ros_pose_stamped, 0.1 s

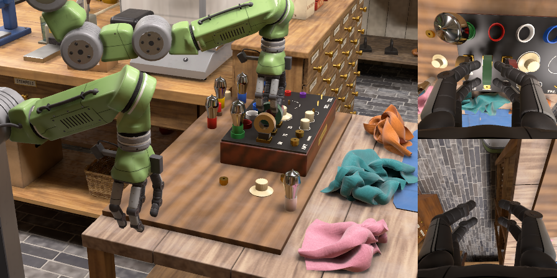R 503 -179 152, 0 0 -100, 0 100 0, 40, tips 18 -28 146, 18 28 146, -18 28 146, -18 -28 146. L 577 411 164, 0 -1 -100, -4 100 -1, 23, tips 18 19 146, 18 -20 146, -18 -20 146, -18 19 146. Base. Camera 1036 -1121 821, -34 84 -43, 93 38 0
right_pose: {position: {x: 0.5029, y: -0.1794, z: 0.1520}, orientation: {x: 0.000, y: -1.000, z: 0.000, w: 0.001}}
right_gripper: {position: 0.0397}
right_thumb: {thumb_x: 0.0184, thumb_y: -0.0278, thumb_z: 0.1462}
right_index: {index_x: 0.0184, index_y: 0.0279, index_z: 0.1465}
right_middle: {middle_x: -0.0184, middle_y: 0.0282, middle_z: 0.1463}
right_ring: {ring_x: -0.0184, ring_y: -0.0282, ring_z: 0.1464}
left_pose: {position: {x: 0.5768, y: 0.4113, z: 0.1636}, orientation: {x: 0.021, y: -1.000, z: 0.007, w: 0.000}}
left_gripper: {position: 0.0229}
left_thumb: {thumb_x: 0.0184, thumb_y: 0.0190, thumb_z: 0.1461}
left_index: {index_x: 0.0184, index_y: -0.0199, index_z: 0.1463}
left_middle: {middle_x: -0.0184, middle_y: -0.0196, middle_z: 0.1464}
left_ring: {ring_x: -0.0184, ring_y: 0.0189, ring_z: 0.1462}
base: {forward: 0.0000, left: 0.0000, turn_left: 0.000}

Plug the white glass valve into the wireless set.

right_pose: {position: {x: 0.5027, y: -0.1794, z: 0.1521}, orientation: {x: 0.000, y: -1.000, z: 0.000, w: 0.000}}
right_gripper: {position: 0.0401}
right_thumb: {thumb_x: 0.0184, thumb_y: -0.0281, thumb_z: 0.1463}
right_index: {index_x: 0.0184, index_y: 0.0282, index_z: 0.1465}
right_middle: {middle_x: -0.0184, middle_y: 0.0285, middle_z: 0.1465}
right_ring: {ring_x: -0.0184, ring_y: -0.0285, ring_z: 0.1465}
left_pose: {position: {x: 0.5784, y: 0.4085, z: 0.1847}, orientation: {x: 0.030, y: -1.000, z: 0.007, w: 0.000}}
left_gripper: {position: 0.0240}
left_thumb: {thumb_x: 0.0184, thumb_y: 0.0194, thumb_z: 0.1462}
left_index: {index_x: 0.0184, index_y: -0.0204, index_z: 0.1463}
left_middle: {middle_x: -0.0184, middle_y: -0.0196, middle_z: 0.1466}
left_ring: {ring_x: -0.0184, ring_y: 0.0206, ring_z: 0.1461}
